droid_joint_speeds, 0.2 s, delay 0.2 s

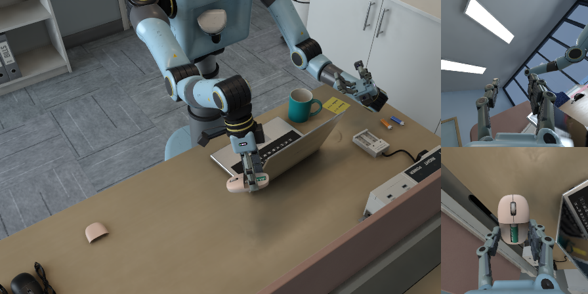R joints 78 9 51 9 -105 -59, 732 -316 225, 32 5 -95, -78 58 -23, 53. L joints 45 6 53 140 -92 39, 598 136 264, -1 -69 72, -58 -58 -57, 56. Torso joints 320. Camera 1274 -764 1022, -60 39 -70, 56 82 -2

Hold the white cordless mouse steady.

[0.15, -0.15, 0.25, 0.37, -0.05, 1.22, 0.53, 0.32, 0.00, -0.35, -0.16, -0.12, -0.23, 0.46, 0.000]
